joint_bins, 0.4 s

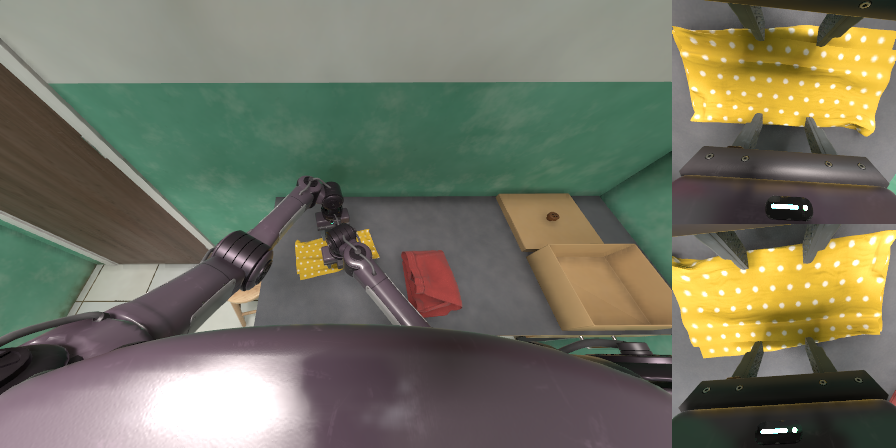R joints 3 0 -34 85 3 -85 20, 420 -12 36, 6 1 -100, 20 -98 0, 60. L joints 44 -7 -29 31 -57 -68 -89, 530 10 36, -10 -2 -99, -19 98 0, 61. Torso joints 855. Base. Head 0 58. Camera 124 0 771, 53 0 -85, 0 -100 0

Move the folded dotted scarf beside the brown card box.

128 128 129 120 128 136 128 140 130 126 122 116 142 137 117 141 128 128 128 128 128 128
